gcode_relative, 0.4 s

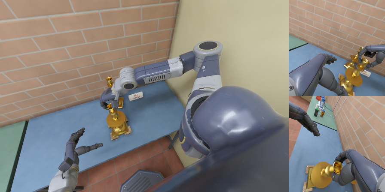R 468 -116 254, -1 0 -100, 74 67 -1, 27, tips 13 25 124, 23 68 125, 6 67 124, -9 40 58, -21 39 53. L 387 33 241, 31 -78 -55, -94 -33 -6, 96, tips 15 12 123, 21 -106 124, 4 -106 125, -13 -107 122, -28 -104 102. Base. Camera 93 -48 761, 50 -39 -77, -61 -79 0

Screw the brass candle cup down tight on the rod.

T1 G91 G1 X0.7 Y-0.2 Z-0.2 A-0.2 B-0.3 C-35.8 S12.3
T1 M100 (ring) -0.9 1.2 -1.1
T1 M100 (little) -0.4 1.1 -0.7
